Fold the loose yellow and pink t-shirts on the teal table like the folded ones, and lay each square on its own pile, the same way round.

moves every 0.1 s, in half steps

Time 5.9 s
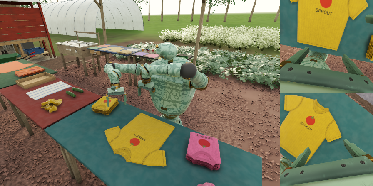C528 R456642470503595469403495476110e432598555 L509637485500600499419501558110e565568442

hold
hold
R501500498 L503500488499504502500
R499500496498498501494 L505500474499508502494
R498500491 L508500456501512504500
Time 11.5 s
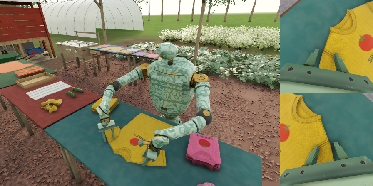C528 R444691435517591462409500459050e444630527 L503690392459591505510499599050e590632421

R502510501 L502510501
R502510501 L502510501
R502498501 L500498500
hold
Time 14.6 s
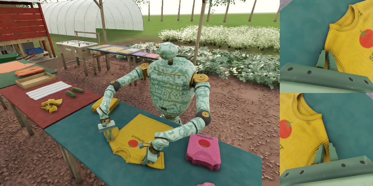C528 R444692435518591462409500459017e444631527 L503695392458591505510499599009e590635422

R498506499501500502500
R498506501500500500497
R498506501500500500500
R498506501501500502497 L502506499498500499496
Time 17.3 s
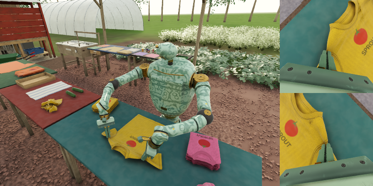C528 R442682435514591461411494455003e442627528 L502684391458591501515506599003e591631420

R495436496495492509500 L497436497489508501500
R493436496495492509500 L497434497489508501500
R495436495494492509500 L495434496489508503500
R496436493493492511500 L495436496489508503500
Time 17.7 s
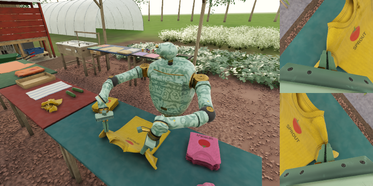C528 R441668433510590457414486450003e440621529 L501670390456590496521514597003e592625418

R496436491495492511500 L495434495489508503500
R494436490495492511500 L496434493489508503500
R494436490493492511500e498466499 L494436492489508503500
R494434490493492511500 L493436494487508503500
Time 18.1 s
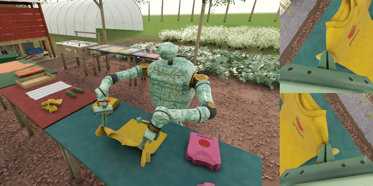C528 R440654431505588454419477446003e440614529 L499656389454588491526523594003e592619417

R494434492493492511500 L493434494487506503500
R494434490493494511500 L494434492487506503500
R494434490493494511500 L492434492487508503500
R494436490492492512500 L494436492487508503500e496462499
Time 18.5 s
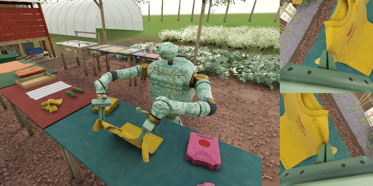C528 R439640429501586449424468443003e440608528 L497642387452586485530532590003e591612417

R494434490492492512500 L494436492487506503500e496464501
R494434490492494512500 L494434492487506503500
R494434490494496513500 L494434492487506503500
R494434492495496511500 L494434492487504503500
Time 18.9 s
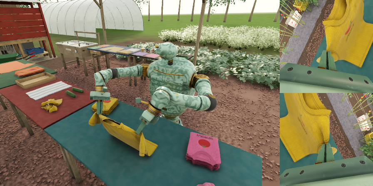C528 R437625427496584445430458442003e441602527 L496627385449584479533541585003e589605417

R494434490493494511500 L494434492484504504500
R494434490492494512500 L496434493484504504500
R494434492492496514500 L496434493487504503500
R494432492492496512500 L494432492485504502500
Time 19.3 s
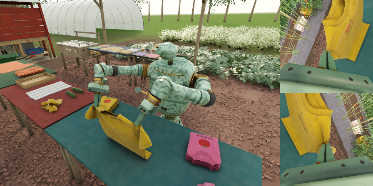C528 R436611425490580441436449442003e443596525 L494613383447580473535550579003e587598419

R492434492494496513500 L494434492485504502500
R492434490494496513500 L494434492485504502500
R494434490492496514500e514464493 L494434492485504502500
R494434492492498514500 L494434492484504504500
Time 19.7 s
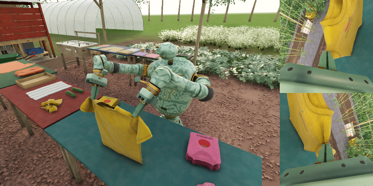C528 R434597422485576436444441443003e446589522 L493599380445576466537559572003e584592421

R496438493492498512500 L493438494487502503500
R496448493495498511500 L495448495489502503500
R495460495496498507500 L497462495491500502500
R499472498496500505500 L499472498493500502500
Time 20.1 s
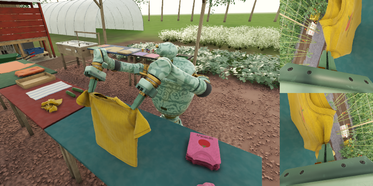C528 R433587421481572434448435444003e450583520 L492589379443572461537565567003e581586424

R500484500497500503500 L500484500496500501500
hold
hold
hold
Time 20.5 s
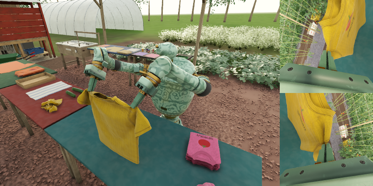C528 R433586421480572433449434445003e450583520 L491588379443572460537566566003e581585424

hold
L502498501
hold
hold
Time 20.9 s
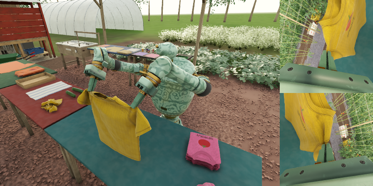C528 R433586421480572433449434445003e450583520 L491588379443572460537566566003e581585424

hold
hold
hold
hold
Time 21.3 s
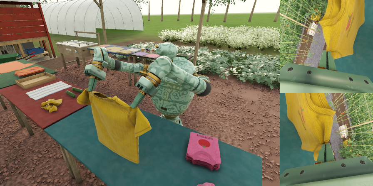C528 R433586421480572433449434445003e450583520 L491588379443572460537566566003e581585424

hold
hold
hold
hold
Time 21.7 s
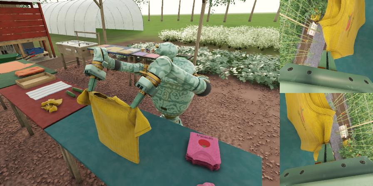C528 R433586421480572433449434445003e450583520 L491588379443572460537566566003e581585424

hold
hold
hold
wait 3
R495498496498500501500 L497500495498500501500
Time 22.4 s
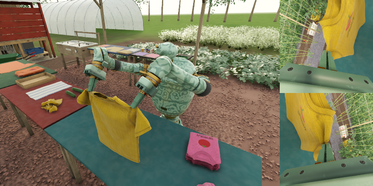C528 R433586421480572433449434445003e450583520 L491588379443572460537566566003e581585424

R486500490495500505500 L491500489495500505500
R478502482492500506500 L481500480492498506500
R471502478490502508500 L474500474490498508500
R466508474487502509500 L471506471487498511500
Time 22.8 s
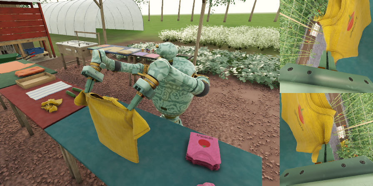C528 R429586417477567430451430448003e451585519 L487588375440568457534570563003e578587425

R465514476485502508500 L472514472487498511500
R482528489 L485528488
R502540509499500502500 L500540506e521522483
R517542523504500499500 L515542521503500497500
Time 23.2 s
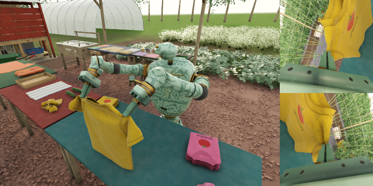C528 R425593414475562426453425453003e448590520 L484595372438562452530575559003e579592423

R523538529507498496500 L523538529506502493500
R525530536509496496500 L527532536506504491500
R528524541509496496500e480500536 L528526541506504491500
R532518544509496498500 L532520544506504491500
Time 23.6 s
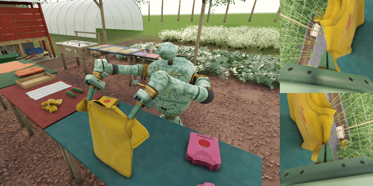C528 R430600421477567429453429448003e443593527 L489602379440567456535571561003e586595420

R534516544509494498500 L531518546505504491500
R532522542511494499500 L532522542504506493500
R529524539509496498500 L529524539504506493500
R529524539509496498500 L529526539504504493500
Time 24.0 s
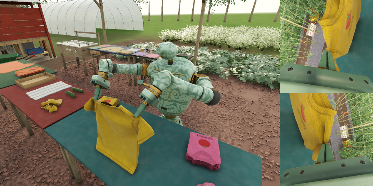C528 R436605430480571432454432442003e439593534 L495607388442571460540567562003e593596418

R528526541508496500500 L529528539502504492500
R527528538506496500500 L527530538502504492500
R525530536506496500500 L528532535502504494500
R525532536506496500500 L526532534502504494500
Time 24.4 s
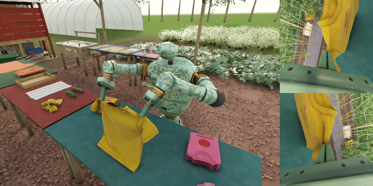C528 R442611438482574435455435438003e436595540 L501613396444574463545565562003e599598416

R525532536506496500500 L526532534504504495500
R525530536504494499500 L526532534502504494500
R524532533504494499500 L526532534502504494500
R524532533506496500500 L526534534502504494500
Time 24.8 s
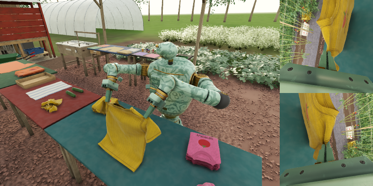C528 R447618445485576437457438434003e434598546 L506620403446576465549562561003e605601416

R526532534506496502500 L526534534501504496500
R525532536504496501500 L526532534501504496500
R524532535504496501500 L524532533501504496500
R524534533504496501500 L524534533499504496500
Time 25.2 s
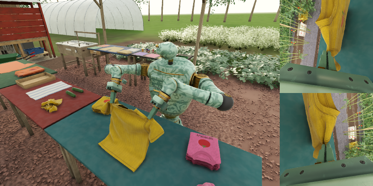C528 R453626453486578439460439432003e433601551 L512628411447578467552561560003e610603415

R524534533504496501500 L524534533499504496500
R524532533504496501500 L525534532501504496500
R524532533504496499500 L525534532501504496500
R524534533504496501500 L525536532499504496500
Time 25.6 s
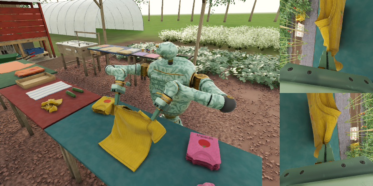C528 R458633460487580441462441429003e432603556 L517635418447579469555560558003e614606416

R522534533504496501500 L525536532499504496500
R521532529502496501500 L521532529499504496500
R518526526502496501500 L518526526
R513520520 L514520518501502498500
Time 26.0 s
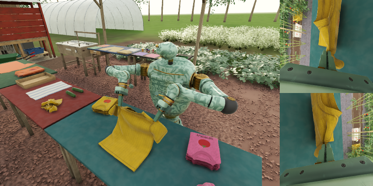C528 R462640466488580442464442427003e431606560 L521643424449580470558559557003e616609416

R511514513 L509514513501502498500
L507506506
R501500502
hold
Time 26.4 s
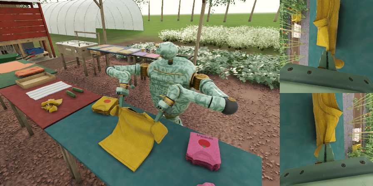C528 R464642468489581442465442427003e431607560 L522645425449581470559558556003e617610416

hold
hold
hold
hold
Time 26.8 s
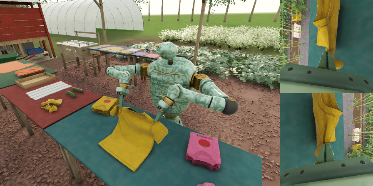C528 R464642468488581442464442427003e431607560 L522644425449581470559558556003e617610416

L499500502
hold
hold
L502498501
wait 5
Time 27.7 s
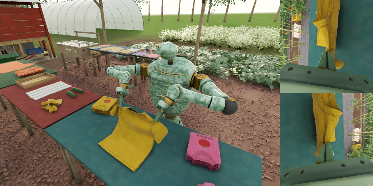C528 R464642468488581442464442427003e431607560 L522645425449581470559558556003e617610416

R508516510501498502500 L508516510501502498500
R513532520504496501500 L514532518501504496500
R516538525506494502500 L517538523501506496500
R517536523506494502500e497506510 L517536523501506496500
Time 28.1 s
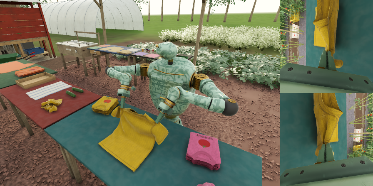C528 R466648471489582443467443425003e431609562 L524650429450582472561557555003e619613416

R517536523504496501500 L517536523501504496500
R515534523504496499500 L515534521501504496500
R510520515 L509520513
R505506505502498501500
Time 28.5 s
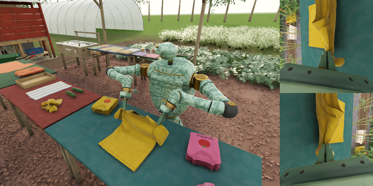C528 R469655475491583445469445422003e431611564 L527657433451583474564555554003e620616416

hold
R500500500
hold
hold
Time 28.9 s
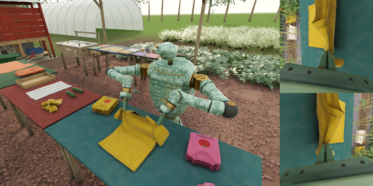C528 R469655475491583445469446422003e431611563 L527657433451583474564555554003e620616416

B498500500
B490500500
L501498502 B475500500
B460500500
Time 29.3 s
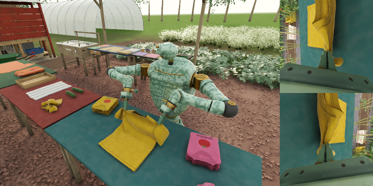C528 R471656478491584446469446422003e434611567 L529657436451583475564554554002e623616420

B451500500
B449500500
B455500500
B467500500
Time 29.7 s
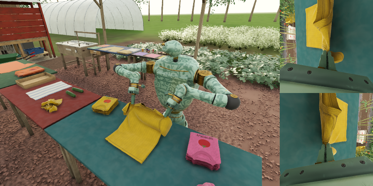C528 R484655496491583445469445422003e446611584 L542657454450583474564555554002e635616437

B483500500
hold
hold
hold
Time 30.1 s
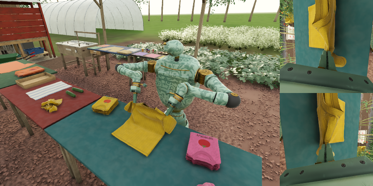C528 R486655499491583446469446422003e449611588 L545657457451583474564555554002e637616441

hold
hold
hold
hold
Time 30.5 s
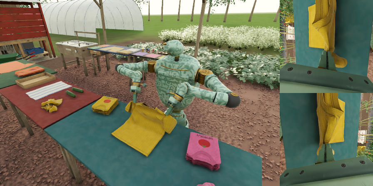C528 R486655499491583445469446422003e449611588 L545657457451583474564555554002e637616441

hold
R503504505 L503504503
R505510505502498501500 L505510505501502498500
R508518508504496501500 L508518510501504496500
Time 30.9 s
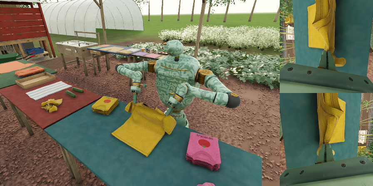C528 R487656500491584446470446422003e449612588 L545658458451583475564554554002e637617441

R509524513504496501500 L509524513501504496500
R510530515504494499500 L511530513501506496500
R512534518504494499500 L512534516500506494500
R514536518504494501500 L514536516500506494500
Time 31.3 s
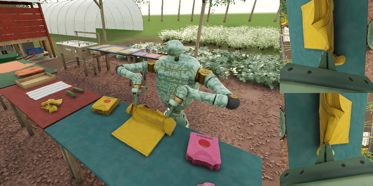C528 R489663503493585448473448419003e449614589 L547664460453585477568552551002e638620441

R514534518504494501500 L512536516501506496500
R512534518504494501500 L514536518501506496500
R512536518504496501500 L512536518
R512536518502496501500 L512536516499504498500
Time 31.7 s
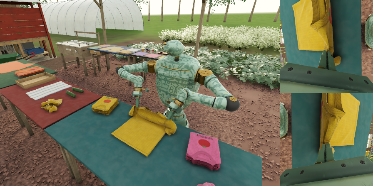C528 R491671506495586450476450416003e449618590 L550672464454586479571550549002e639624442

R512534518501494502500 L512536516499506498500
R512534518501494502500 L512534516499506498500
R512534516501496502500 L512534516499504498500
R512536516501496502500 L512536516499504498500
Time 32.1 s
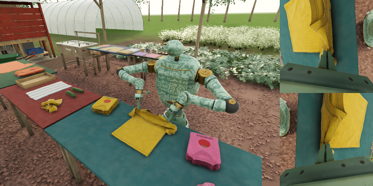C528 R494678510495587451480451415003e450622592 L552680467455587480574549546002e641629444

R512536518502496501500 L512536516499504498500
R510532515502496501500 L510532515499504498500
R509526513501496502500 L509526513498504499500
R508520510 L508520508
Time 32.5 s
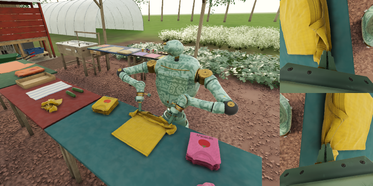C528 R496686513496587451483451414003e451626593 L554688471455587481576549543002e642634445

R504514507 L507514506500502500500
hold
R499500502
hold
hold
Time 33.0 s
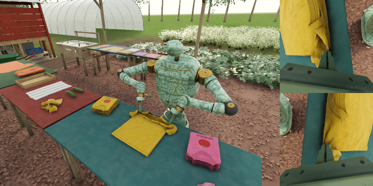C528 R497687513496587451483451414003e451627593 L555689471455587481576549542002e642635446

hold
hold
R500500500 L500500500
hold
L500500500
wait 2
B496500500
B484500500
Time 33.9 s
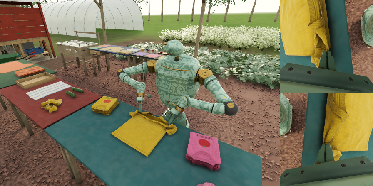C528 R497688514496587452483452414003e451627593 L555690472455587481576548543002e643635446

B470500500
L505496505498500499500 B463500500
B467500500
B481500500
